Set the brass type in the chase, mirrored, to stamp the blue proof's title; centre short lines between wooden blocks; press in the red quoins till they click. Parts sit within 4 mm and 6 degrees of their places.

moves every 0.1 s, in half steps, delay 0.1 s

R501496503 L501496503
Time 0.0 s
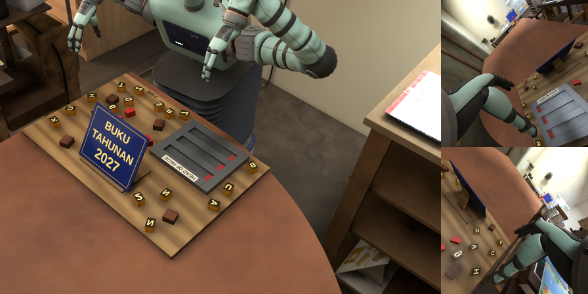C545 R417698543500600500449500414081t513490603i518589604m503590605e379666619 L509680497500600500551500586081t513510603i518411604m503410605e580680515

B501503499
B504511496
B507522493
B511532489
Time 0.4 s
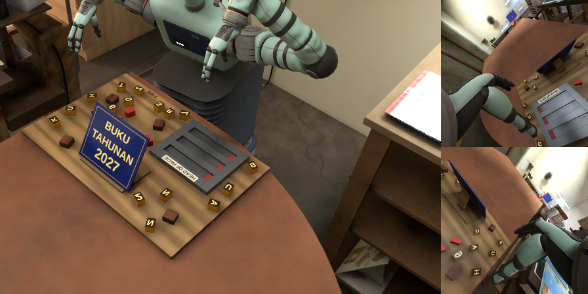C545 R418698542500600500448500415081t513490603i518589604m503590605e382666617 L509679494501600500552500585081t513510603i518411604m503410605e582680510

B514541486
B517549484
B519555482
R502498501 B520558480
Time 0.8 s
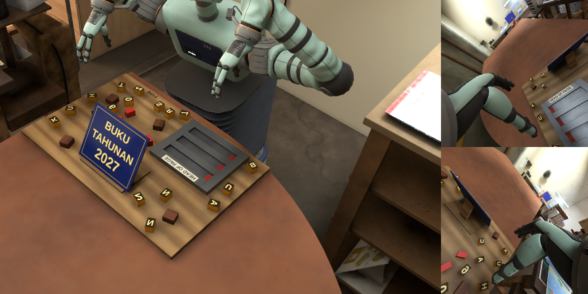C545 R429698528500600500444500417081t513490603i518589604m503590605e396666606 L517680476500600500556500583081t513510603i518411604m503410605e590680490

B521560480
B521560480
B520558481
B519554482
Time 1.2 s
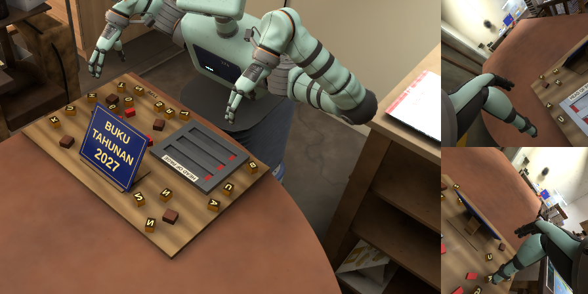C545 R440698511500600500439500421081t513490603i518589604m503590605e412666591 L526680454500600500561500579081t513510603i518411604m503410605e598680463

B517549484
B514541486
B510532489
B507522493
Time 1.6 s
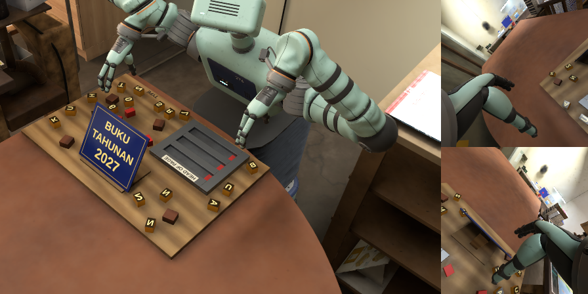C545 R448698499500600500435500424081t513490603i518589604m503590605e422666581 L530680438500600501565500576081t513510603i518411604m503410605e603680445

B504511497
hold
hold
hold
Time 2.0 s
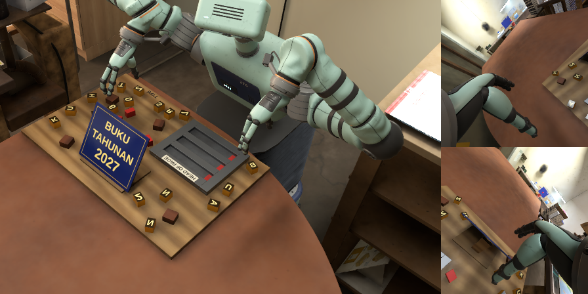C545 R448698498500600500435500424081t513490603i518589604m503590605e424666579 L531680436500600500565500576081t513510603i518411604m503410605e604680442

hold
hold
R500500500
L498498504
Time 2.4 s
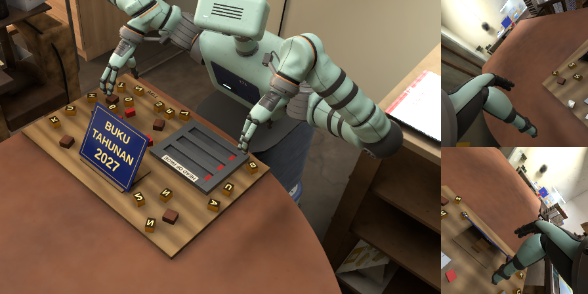C545 R448698498500600500435500424081t513490603i518589604m503590605e424666579 L531680436500600500565500576081t513510603i518411604m503410605e604680442

Re500492500 Le505492503
R501498503e501482503 L501498503e512484507
Re501478503 Le515480506
Re502478501 L501500503e514478508
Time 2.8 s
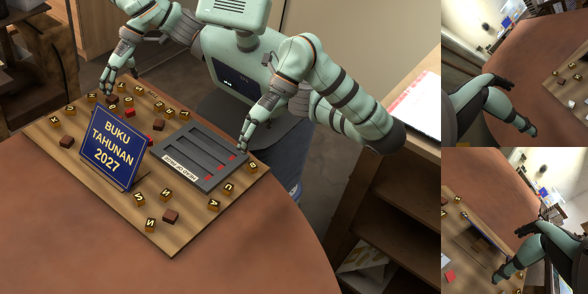C545 R448698498500600500435500424081t513490603i518589604m503590605e424663580 L531680436500600500565500576081t513510603i518411604m503410605e607677443

R499502502e502476501 Le516474509
Re502474501 Le518472510
Re505468503 Le520466513
Re504470500 Le518466512
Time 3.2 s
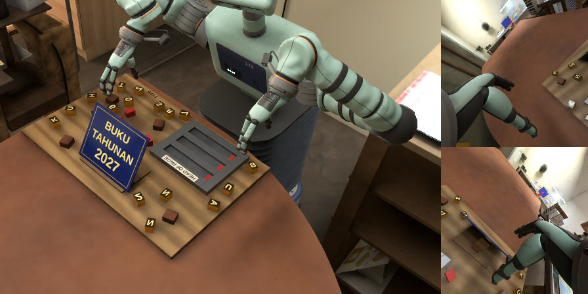C545 R448698498500600500435500424081t513490603i518589604m503590605e425656581 L531680436500600500565500576081t513510603i518411604m503410605e612670446

Re504470500 Le517466511
Re505470498 Le515466510
Re504472497 Le511468509
Re505470498 L501498503e511466509
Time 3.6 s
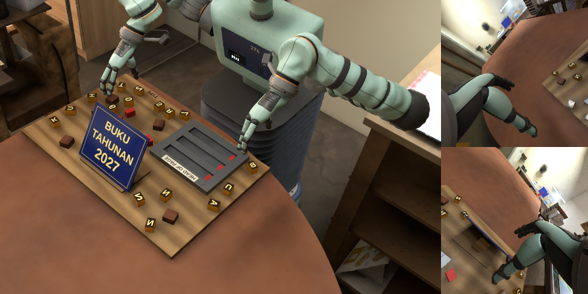C545 R448698498500600500435500424081t513490603i518589604m503590605e427649582 L531680436500600500565500576081t513510603i518411604m503410605e616662449

Re506470497 Le510466508
R501496503e506476497 Le506472506
Re505480496 L501496503e504476505
Re504484497 Le504482502
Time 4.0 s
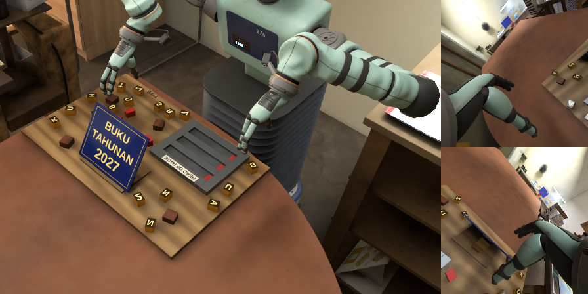C545 R448698498500600500435500424081t513490603i518589604m503590605e428643581 L531680436500600500565499576081t513510603i518411604m503410605e618655451

Re504484497 Le501482503
R501496503e502490496 L501496503e499488502
Re501492498 Le497492501
R501494503 L501494503
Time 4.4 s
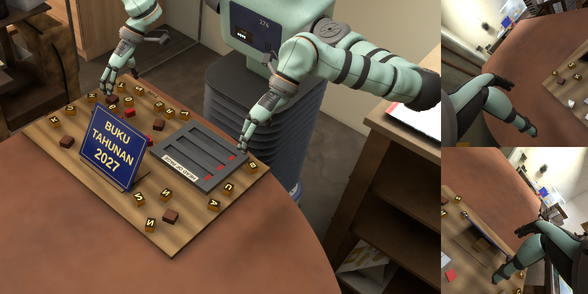C545 R448698498500600500435500424081t513490603i518589604m503590605e429639581 L531680436500600500565500576081t513510603i518411604m503410605e619652452

hold
hold
hold
hold
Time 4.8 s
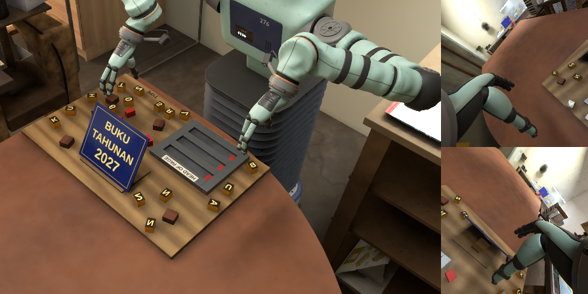C545 R448698498500600500435500424081t513490603i518589604m503590605e429639581 L531680436500600500565500576081t513510603i518411604m503410605e619651452

hold
R503496504
R507500504500500496500
R513506505502502488500
R521510507503504481500e500502496
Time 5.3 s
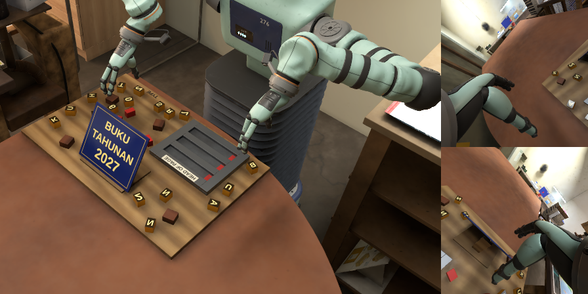C545 R449699498503600501435502424081t513490603i518589604m503590605e428640581 L531680436500600500565500576081t513510603i518411604m503410605e619651452

R531512510505504475500e498504499
R541512513504506468500e497508501
R547514514505508462500e497508501
R554512514508512456500e497510496
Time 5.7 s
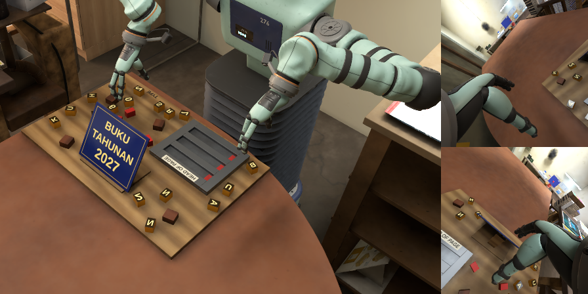C545 R458702500524597504434519427081t513490603i518589604m503590605e428641581 L531680436500600500565500576081t513510603i518411604m503410605e619651452

R563508514510514448500e496512498
R568502513509516443500e496516500
R572492510510522437500e495520502
R577480506513526432500e492518502
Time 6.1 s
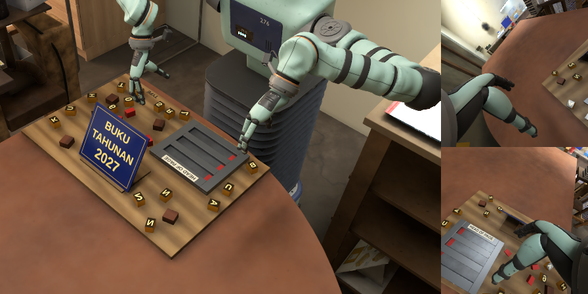C545 R473704503561579505440550438081t513490603i518589604m503590605e427644582 L531680436500600500565500576081t513510603i518411604m503410605e619651452

R575468500513530427500e494520499
R569456495516536422500e493520505
R560446487519542419500e494522503
R547436478523546417500e494524503
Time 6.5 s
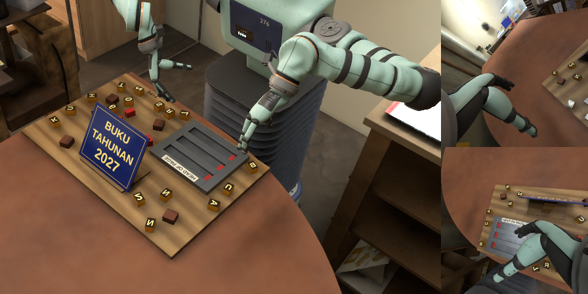C545 R490695501593535491465584458081t513490603i518589604m503590605e426647582 L531680436500600500565500576081t513510603i518411604m503410605e619651452

R529432468527550414500e494524503 L501498503
R510430457530554412500e494526503
R489434450535558412500e495528502
R466440445536560415500e494522506
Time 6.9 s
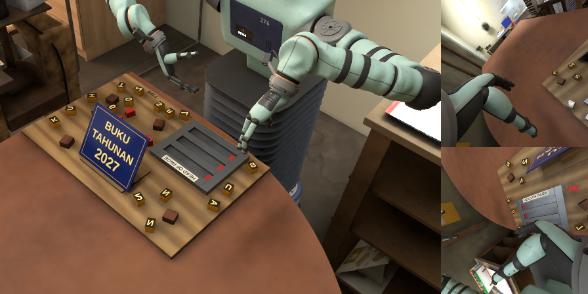C545 R494677490582474449522597487081t513490603i518589604m503590605e425652583 L531680436500600500565500576081t513510603i518411604m503410605e619651452

R445446442534564421500e496518507
R426460443533568427500e496518507
R413476450536570431500e497510510
R406500460540568435500
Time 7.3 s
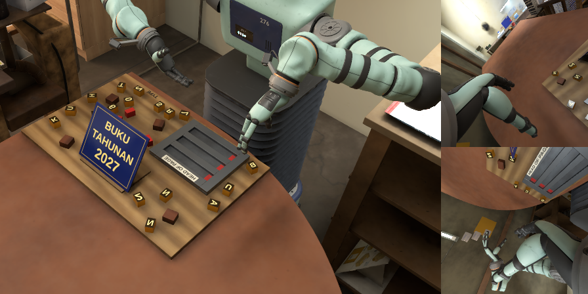C545 R480669477534460415562577488081t513490603i518589604m503590605e424654585 L531680436500600500565500576081t513510603i518411604m503410605e619652452

R406520476546566441500
R413542493552562442500e498508508
R426558510558558445500e497510510
R446570527560550449500e498506508
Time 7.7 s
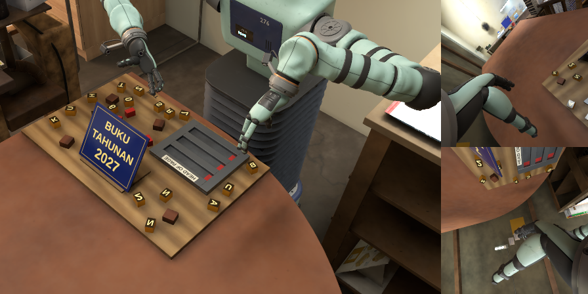C545 R458677472476494403583550476081t513490603i518589604m503590605e424656587 L531680436500600500565500576081t513510603i518411604m503410605e619651452

R465572542561542451500e498504508
R484570555563536452500e498504508
R501564564564530455500e499502506
R515554572562522459500e499504506
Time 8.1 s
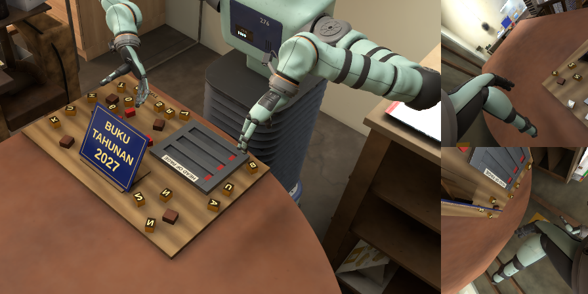C545 R451697485457555429590529468081t513490603i518589604m503590605e423657590 L531680436500600500565500576081t513510603i518411604m503410605e619651452

R526544574558514461500e499506502
R533530573554510464500e499504502
R536520572551506466500e499504502
R538508569546502470500e499504502
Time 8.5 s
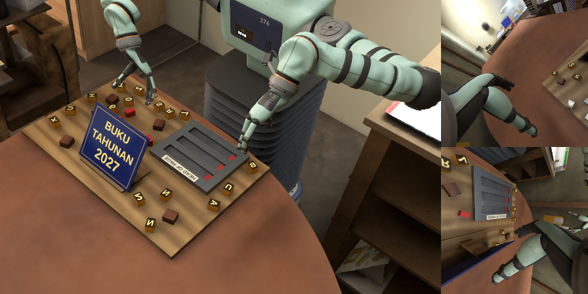C545 R457705500469586458593518469081t513490603i518589604m503590605e423657592 L531680436500600500565500576081t513510603i518411604m503410605e619651452

R538500564540498472500e499504502
R535494556535496474500e499502502
R530490549530496478500e499504497
R523488540526496482500e499504497
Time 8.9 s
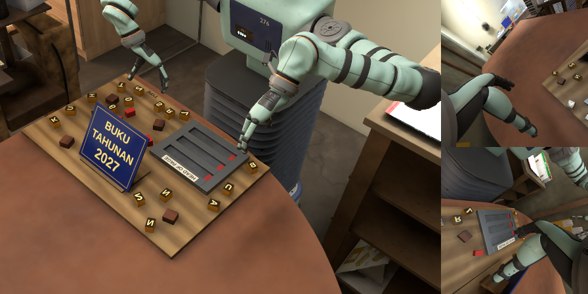C545 R465706514489598485596507474081t513490603i518589604m503590605e423658593 L531680436500600500565500576081t513510603i518411604m503410605e619651452

R518488533519496486500
R516490525513496489500
R511492517509496491500
R506494510
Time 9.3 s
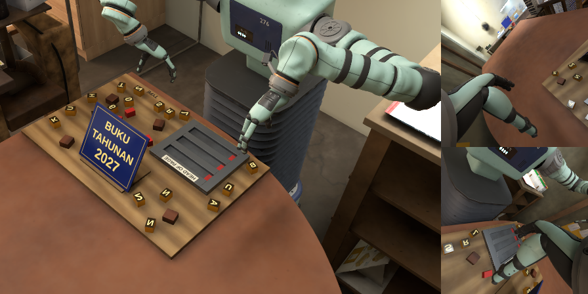C545 R469704521499600498598501478081t513490603i518589604m503590605e423658593 L531680436500600500565500576081t513510603i518411604m503410605e619651452

hold
hold
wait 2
R501496503
R503494504
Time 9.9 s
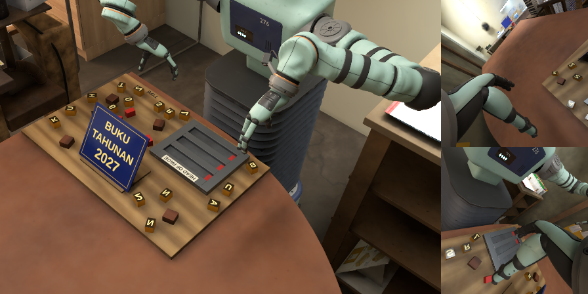C545 R469704522500600500598500479081t513490603i518589604m503590605e423658593 L531680436500600500565500576081t513510603i518411604m503410605e619651452

hold
hold
R501500503
R501508503t500506501i500494501m500494500
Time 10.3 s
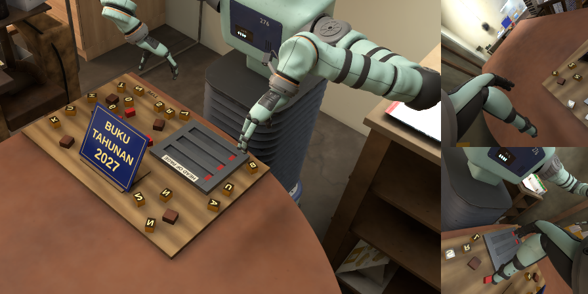C545 R470704522500600500598500479081t513490603i518589604m503590605e423658593 L531680436500600500565500576081t513510603i518411604m503410605e619651452

R501522503t500511501i500489501m500488500
R501554503t500511501i500488501m500488500
R501584503t500512500i500488500m500488500
R501596503502500501500t500512500i500489500m500488500
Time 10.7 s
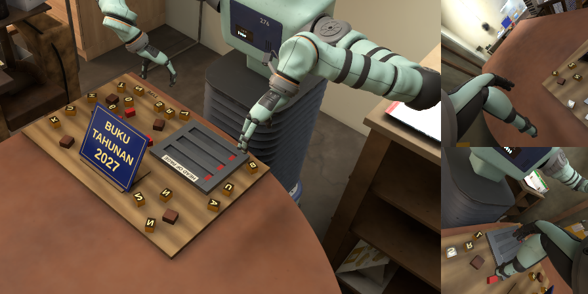C545 R470716522500600500598500479063t513501605i518576606m503577605e422664593 L531680436500600500565500576081t513510603i518411604m503410605e619651452

R501596503t500506500i500497500m500498500
R501588503500500500500t501526496i500484498m500490498
R503576504t500504500i500497500m500497500
R501564503t501515498i500489499m500493499
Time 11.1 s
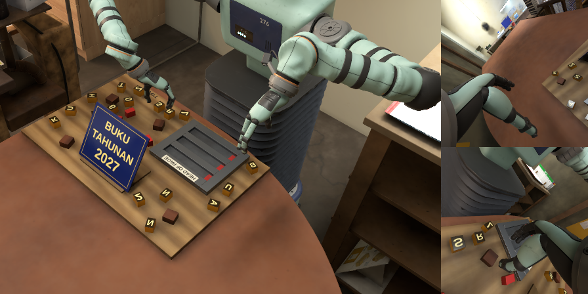C545 R470736522500600501598500479033t513520603i518563605m504568604e423676591 L531680436500600500565500576081t513510603i518411604m503410605e619651452

R501554503t499492501i500504501m500499501
R501542503i500503500
R501532503
R501516503t500496500
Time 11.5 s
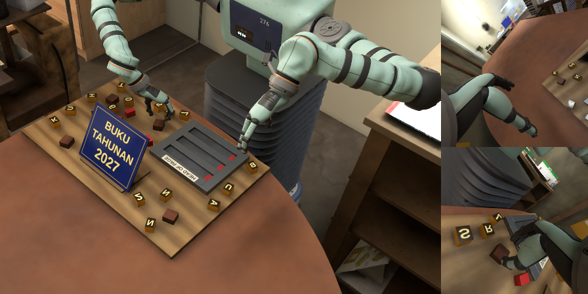C545 R470747522500600501598500479040t512513604i518566605m504567605e424683590 L531680436500600500565500576081t513510603i518411604m503410605e619651452

hold
hold
hold
R504518500
R507536499
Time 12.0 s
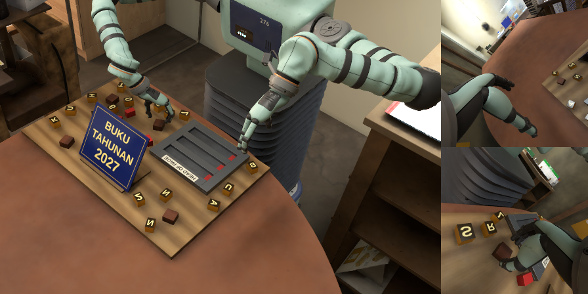C545 R470748522500600501598500479042t513512604i518567605m504567605e424684590 L531680436500600500565500576081t513510603i518411604m503410605e619651452

R504526500e505512491
hold
hold
hold
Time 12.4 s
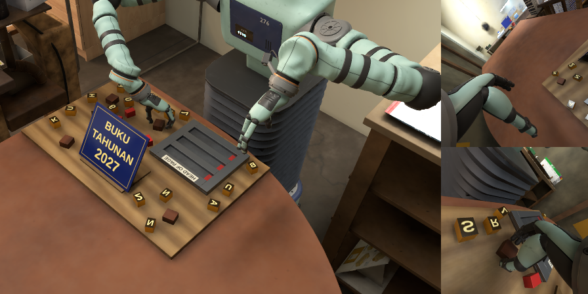C545 R470753522500600501598500479042t513512604i518567605m504567605e425686589 L531680436500600500565500576081t513510603i518411604m503410605e619651452

R499498502497500501500t500503500i500497500m500497500
Rt500506500i500495500m500495500
R501498503m500495500
Ri500495500m500495500
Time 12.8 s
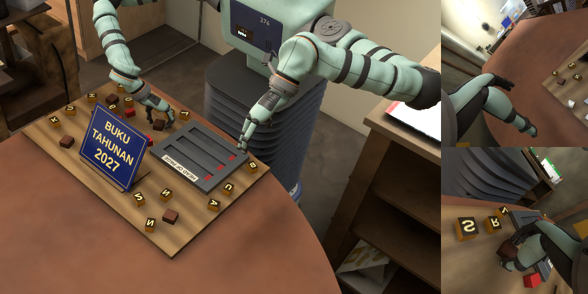C545 R470753522500600500598500479036t513515604i518564605m504563605e425686590 L531680436500600500565500576081t513510603i518411604m503410605e619651452

R501498503t500504500i500495500m500495500
Ri500495500m500495500
Rt500504500i500495500m500495500
Rt500499500i500499500m500499500
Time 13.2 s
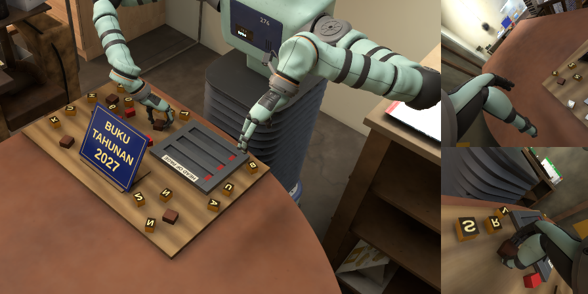C545 R470753522500600500598500479027t513518605i518558606m504558606e424686590 L531680436500600500565500576081t513510603i518411604m503410605e619651452

Rt500505499i500497499m500499499
R501490503t501511497i500494498m500497498
R501470503t501515497i500492498m500496498
R502450501500498500500
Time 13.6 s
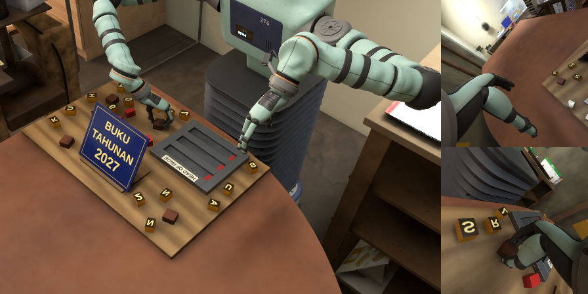C545 R470750522500600500598500479026t513519604i518558605m503558605e424684590 L531680436500600500565500576081t513510603i518411604m503410605e619651452

R510446499500490500500m500495499
R521452495499480502500i499492498
R534470492501466503500
R548488488502452505500
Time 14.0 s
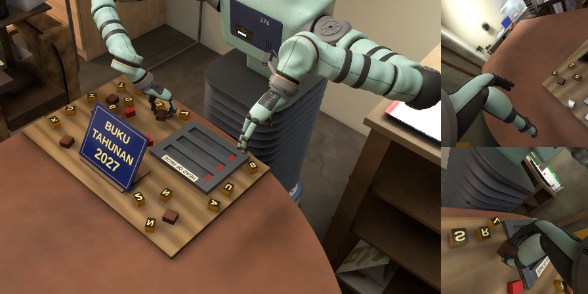C545 R475741521499600499600501494025t513520604i518558605m503558605e424680585 L531680436500600500565500576081t513510603i518411604m503410605e619651452

R556498485499440506500
R563498485499434506500
R568496485499432506500
R565496486499432506500
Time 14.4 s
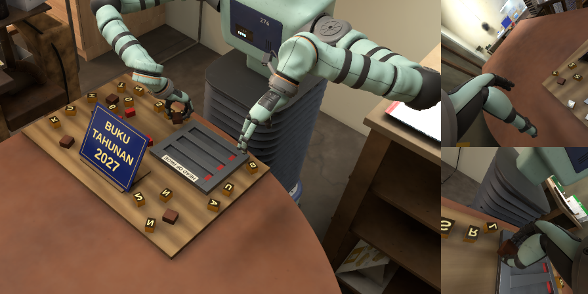C545 R488741517494600497590506542025t513520604i517558605m503558605e430682564 L531680436500600500565500576081t513510603i518411604m503410605e619651452

R557498488497440505500
R546500491496452503500
R531506494496468503500
R520514497497480501500
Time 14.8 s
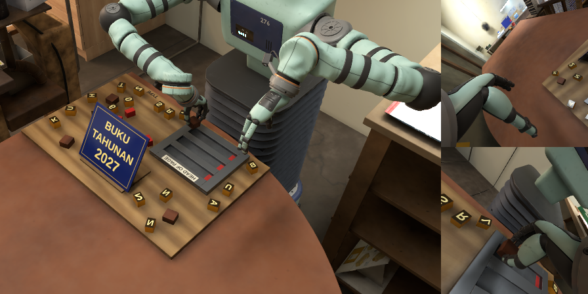C545 R498742514493600493568510572025t513520604i517558605m503558605e439682550 L531680436500600500565500576081t513510603i518411604m503410605e619651452

R509522500
R503526504500498500500
R500516504
hold
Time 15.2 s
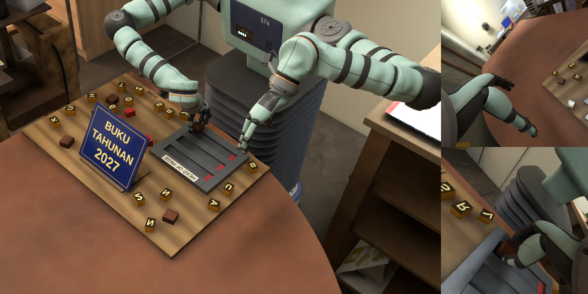C545 R499747514494600493565510575025t513520604i517558605m503558605e441686549 L531680436500600500565500576081t513510603i518411604m503410605e619651452

hold
hold
R499500502497498501500
R495504504494496499500
R496504507494496499500
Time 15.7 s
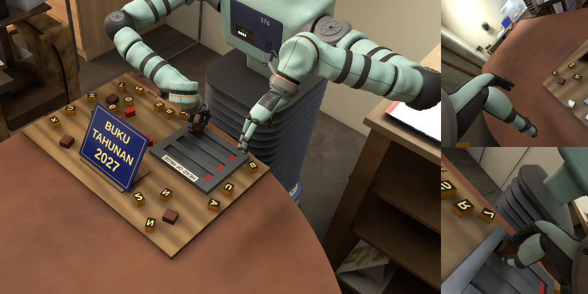C545 R499748514494599491564511576025t513520604i517558605m503558605e440687550 L531680436500600500565500576081t513510603i518411604m503410605e619651452

R499502506
R502502505501500498500
R499504502508500493500
R496506500512500491500
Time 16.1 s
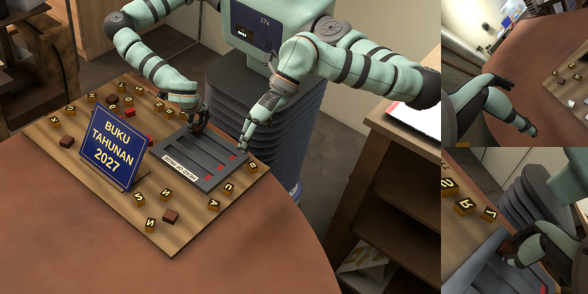C545 R499749515496600492564509577025t513520604i517558605m503558605e440688550 L531680436500600500565500576081t513510603i518411604m503410605e619651452

R495504502509500491500
R495502502506500494500
hold
hold
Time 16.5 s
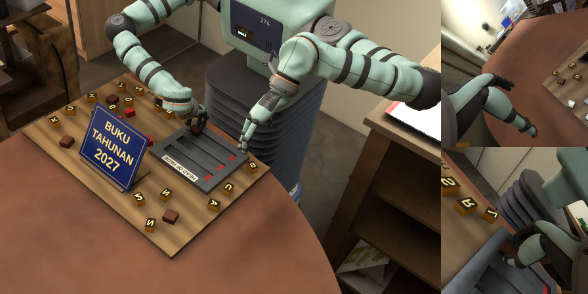C545 R498750515501600497564501577025t513520604i517558605m503558605e441689551 L531680436500600500565500576081t513510603i518411604m503410605e619651452

R497500501t500509498i500494499m500496499
Rt500503500i500498500m500499500
Rt500499500i500501500m500501500
Rt500498500i500501500m500501500
R499498502t500498500i500502500m500502500
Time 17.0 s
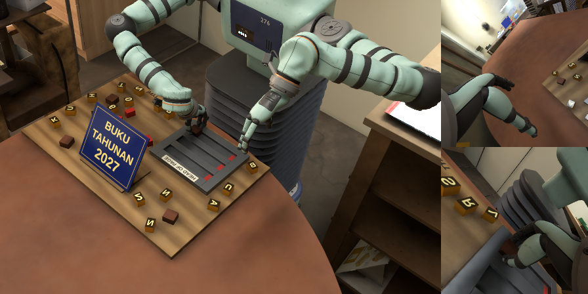C545 R498751515501600497564502577028t512519605i517560605m503560606e441689551 L531680436500600500565500576081t513510603i518411604m503410605e619651452

R499496502t500497500i500502500m500502500
R501490503t500494500i500506500m500507500
R501484503t501494500i500506500
R500476504
